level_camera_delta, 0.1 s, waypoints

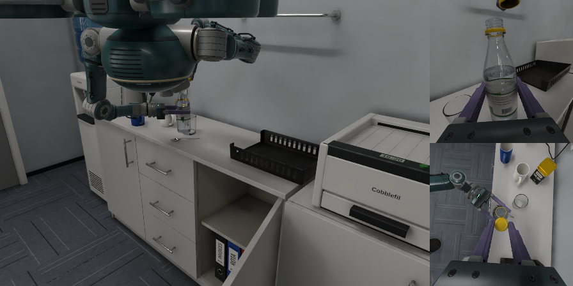R -115 245 1324, -26 93 25, 69 0 72, 31. L -128 394 1350, 98 7 21, 21 0 -98, 59. Camera 1357, 0 38 92, 100 0 0

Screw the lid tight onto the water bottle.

R496503500500499500495 L500499500500500501498
